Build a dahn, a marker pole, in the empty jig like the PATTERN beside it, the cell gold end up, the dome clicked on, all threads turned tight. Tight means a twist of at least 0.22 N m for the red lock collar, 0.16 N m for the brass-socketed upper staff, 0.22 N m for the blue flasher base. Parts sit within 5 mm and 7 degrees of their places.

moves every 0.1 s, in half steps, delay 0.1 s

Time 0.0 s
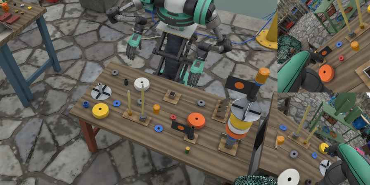C549 R487793592499600500453500412096t515488623i521606624m504606625r487607622l472604602e445771675 L580812549500600501548499588096t515512623i521394624m504394625r487393622l472396602e645803620

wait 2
Li501500500r500511501l500502501
Li502500500m501500500r500542494l502524507
Lm502500500r502564467l506554496
Li502500500r503552448l507562468
Lr502523454l504539454
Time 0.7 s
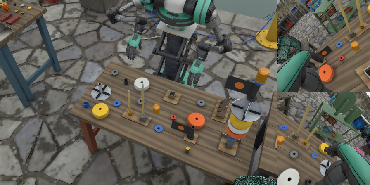C549 R487793592499600500453500412096t515488623i521606624m504606625r487607622l472604602e445771675 L580812549500600501548499588096t515512623i523395624m505394625r488436615l474421609e645803620

Lr501504475l502512462
hold
Li500502501r500501497
R486500494499498496500 L498490501501504502500t500494501i500509501m500506500r500500498l500500498
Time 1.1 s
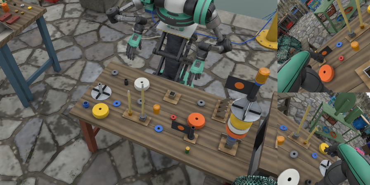C549 R487793592499600500453500412096t515488623i521606624m504606625r487607622l472604602e445771675 L580812549500600501548500588096t515512623i524395624m506394625r490460568l479461562e645803620

R461502483494494489500 L497478503504512505500t500489501i500514501m500512500
R431508474491488480500 L493462504507520508500t500488501i500512500m500512500
R407512464487484473500 L489446506507528510500t500487500i500510499m500512500
R392510457486484469500 L485430505511534513500t500487500i500511500m500512500
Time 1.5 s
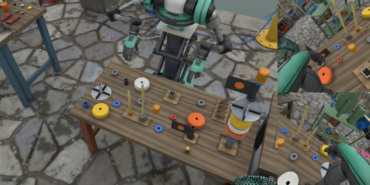C549 R477794588510599497459501409096t515488623i521606624m504606625r487607622l472604602e442770685 L578806549496600504557499582078t515501624i524409625m506405625r490460566l478461560e644802616

R384510451485484467500 L485420505515540514500t500487500i500512500m500512500
R384510451485484467500 L485418505515542514500t500487500i500511500m500512500e491460432
R391512453488484468500 L485422505517540514500t500496500i500505500m500506500e507444435
R411510463489486472500 L485432505516536512500t500497500i500503500m500505500e515438443
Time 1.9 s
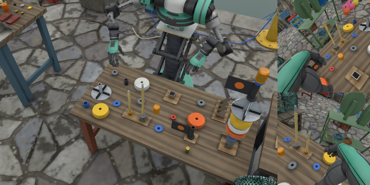C549 R453796577535593490471501404096t515488623i521606624m504606625r487607622l472604602e442771686 L574789551488598516579500562049t515485624i524423625m506420625r490460566l478461560e643793602

R435506472491490480500 L489442504513530508500t500497500m500504500e512442452
R461504483496494489500 L491454505511524507500e507454464
L494466502508518506500t500494499i500504499m500503499l501500499e503466476
L496480501506510505500t501483497i499509499m500508498r500500497l501500497e500480487
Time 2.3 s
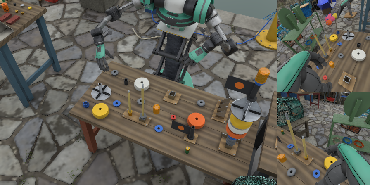C549 R442797572547587489477500403096t515488623i521606624m504606625r487607622l472604602e443772681 L572778552487596527589500545043t515483624i524424625m506424625r490460566l478461560e645784595

R501498502 Lt500500501i500500501m501500500r500499500l501500500
Lt500504501i500497501r500500501l500500501
hold
hold
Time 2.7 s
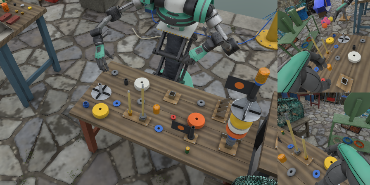C549 R442797572547587489477500403096t515488623i521606624m504606625r487607622l472604602e444772681 L571775552486595530591500541036t515478624i524427626m507427625r490460565l479461559e645782593

B500503500
B498512502
B496524504
B494535505
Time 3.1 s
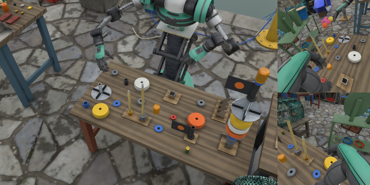C549 R443797571548587489478500403096t515488623i521606624m504606625r487607622l472604602e445772680 L572775552487595529591500541041t515481625i524425626m507425625r490460566l479461560e647782593

B492543506
B491548507
B492549507
B492546507
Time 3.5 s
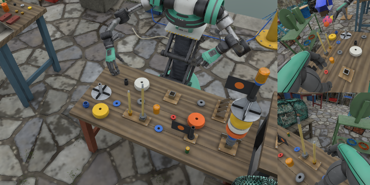C549 R466797562547587490480500402096t515488623i521606624m504606625r487607622l472604602e468772670 L596775545485595529590501543041t515481625i524425626m507425625r490460566l479461560e671782587

B493541506
B494534505
B496525504
B498513502
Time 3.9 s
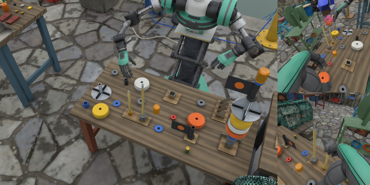C549 R485797555547588491481500402096t515488623i521606624m504606625r487607622l472604602e482772663 L615775540485594529589501545041t515481625i524425626m507425625r490460566l479461560e687782584

hold
hold
hold
hold
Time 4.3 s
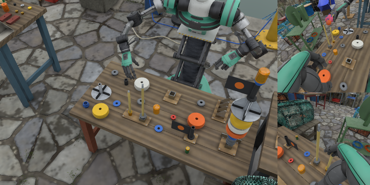C549 R485797554548587491481500402096t515488623i521606624m504606625r487607622l472604602e483772663 L616775540485595529589500545041t515481625i524425626m507425625r490460566l479461560e688782584

hold
hold
hold
L498498501
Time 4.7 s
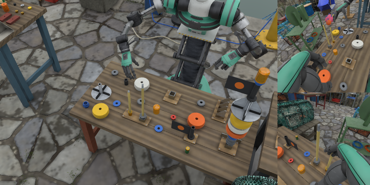C549 R486797554548588491481500402096t515488623i521606624m504606625r487607622l472604602e483772663 L617775540485595529589501545041t515481625i524425626m507425625r490460566l479461560e688782584

hold
hold
R502502499 L500504500
R500512500e503520497 L500512500e504510499
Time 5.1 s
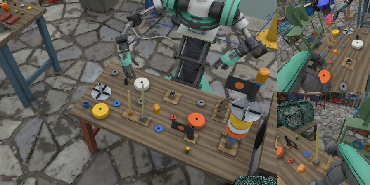C549 R486797554548587491481500402096t515488623i521606624m504606625r487607622l472604602e483772663 L616775540485595529589500545041t515481625i524425626m507425625r490460566l479461560e688782584

R498526501e503540495 L500524500e506520498
R500540500502500499500e500552494 L499536498502500499500e507532494
R501542498e498556494 L498542499e507538494
R499552498e499562496 L498550499e508544498
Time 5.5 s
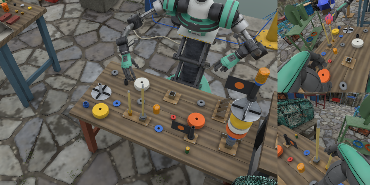C549 R486802554548587492481501402096t515488623i521606624m504606625r487607622l472604602e484779662 L616780540485594529589500545041t515481625i524425626m507425625r490460566l479461560e689786584

R500552500e498560499 L500550500e506546498
R501544502e495556497 L502546501e505544496
R498538501e493552498 L500540500e504542493
R500540500e493552496 L500540500e502544491
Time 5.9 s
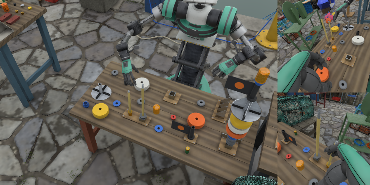C549 R486815554548588492481501402096t515488623i521606624m504606625r487607622l472604602e483795662 L616792539485594530589500545041t515481625i524425626m507425625r490460566l479461560e691798583

R500544500502500499500e493554496 L500542500e502546493
R500544500e493556496 L500544500502500499500e502546493
R500540500e493554498 L500540500e501544489
R500540500e491554498 L500540500e502546491
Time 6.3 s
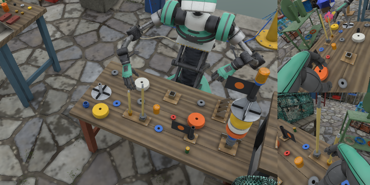C549 R486824554548587493481502402096t515488623i521606624m504606625r487607622l472604602e481807661 L616802539485594530589499545041t515481625i524425626m507425625r490460566l479461560e691808582

R500542500e491556498 L500542500e502548491
R500542500e491558498 L500544500e502550491
R500540500499500498500e491556498 L500542500e502548491
R500538500e491554498 L501540502e501548489
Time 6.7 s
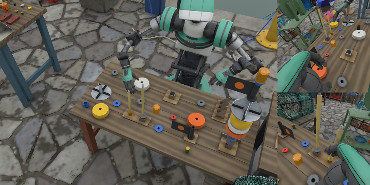C549 R486834554548588492481502402096t515488623i521606624m504606625r487607622l472604602e479819661 L616811539485594530589499545041t515481625i524425626m507425625r490460566l479461560e692819580

R501536502e491554496 L501536502e499548488
R501538502e491556496 L501538502e499550488
R500540500e491556496 L501542502e499550490
R500538500e490556494 L500540500e499550490
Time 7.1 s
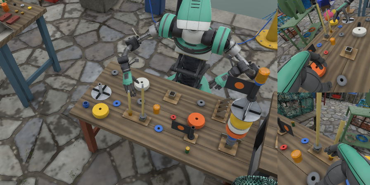C549 R486843554548587492481502402096t515488623i521606624m504606625r487607622l472604602e477831660 L616820539485594530589500545041t515481625i524425626m507425625r490460566l479461560e692830578

R500534500e490554495 L500536500e499548488
R501528502498500501500e490552495 L501530502498500501500e500546485
R501522502e488552493 L503524503e501540483
Re491538492 L501512504e502526485
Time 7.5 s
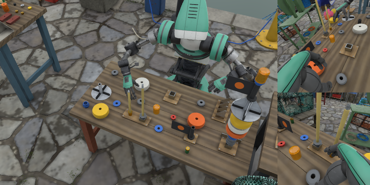C549 R486849554548587492481501402096t515488623i521606624m504606625r487607622l472604602e476840659 L616827539485594529589500545041t515481625i524425626m507425625r490460566l479461560e692838576

R500500500 L501502502
R501492502498500501500
L503500503500500500500
hold
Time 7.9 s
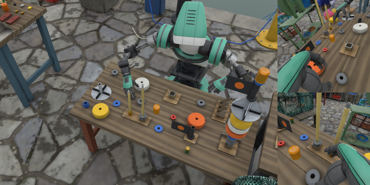C549 R486849554548587491481500402096t515488623i521606624m504606625r487607622l472604602e474844658 L616828540485595529589500545041t515481625i524425626m507425625r490460566l479461560e692840573

hold
L474506491500498500500
L449508484500496500500
L423510472500492500500e498454465
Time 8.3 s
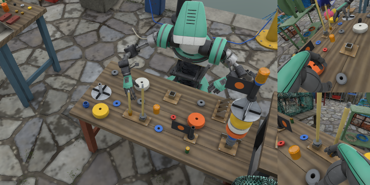C549 R486850554548587491481500402096t515488623i521606624m504606625r487607622l472604602e474845658 L614828539485595529589500546041t515482625i524425626m507425625r490460566l479461560e692840573

L404512465500488500500e474464447
L391512461499486502500e441492434
L384510461499488502500e413516430
L382512461499488502500
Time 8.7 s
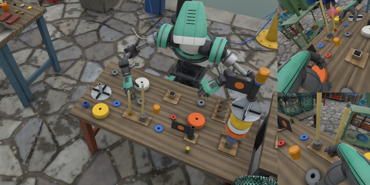C549 R486850554548587491481500402096t515488623i521606624m504606625r487607622l472604602e474845658 L595831532483594528586500552041t515482625i524425626m507425625r490460566l479461560e686833562

L382512460499486502500
L382512460498486501500
L382512461498486501500
L382512461498486501500
